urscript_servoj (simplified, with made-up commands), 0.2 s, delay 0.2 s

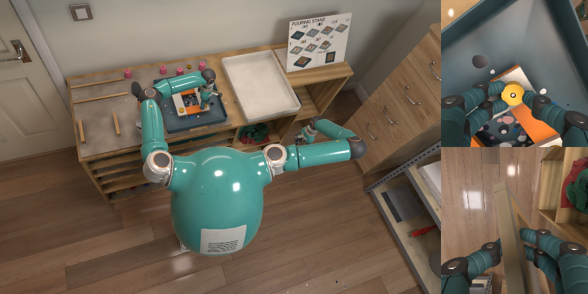R joints 106 118 -123 114 93 -51 -3, 302 -528 -14, 1 0 -100, 96 27 1, 8, tips 0 -13 144, 12 13 146, -12 11 146. L joints 107 32 -76 79 -90 87 -134, 528 -8 71, 0 0 -100, -92 39 0, 17, tips 0 17 144, 12 -19 146, -12 -14 145. Torso joints 423. Base. Camera -428 199 1476, 44 -17 -88, -12 -98 13
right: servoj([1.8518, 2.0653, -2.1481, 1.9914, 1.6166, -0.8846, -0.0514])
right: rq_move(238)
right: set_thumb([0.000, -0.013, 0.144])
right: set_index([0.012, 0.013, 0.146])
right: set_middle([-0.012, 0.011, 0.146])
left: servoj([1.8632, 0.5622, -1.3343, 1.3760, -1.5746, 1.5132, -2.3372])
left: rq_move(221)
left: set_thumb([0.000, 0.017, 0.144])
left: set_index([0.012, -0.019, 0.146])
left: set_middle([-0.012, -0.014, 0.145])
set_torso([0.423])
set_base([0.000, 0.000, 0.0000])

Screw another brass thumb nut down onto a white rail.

right: servoj([1.8515, 2.0662, -2.1477, 1.9929, 1.6131, -0.8840, -0.0492])
right: rq_move(254)
right: set_thumb([0.000, 0.006, 0.135])
right: set_index([0.012, -0.003, 0.139])
right: set_middle([-0.012, -0.003, 0.139])
left: servoj([1.8651, 0.5590, -1.3371, 1.3741, -1.5764, 1.5157, -2.2977])
left: rq_move(215)
left: set_thumb([0.000, 0.020, 0.144])
left: set_index([0.012, -0.021, 0.146])
left: set_middle([-0.012, -0.017, 0.146])
set_base([0.000, 0.000, -0.0001])
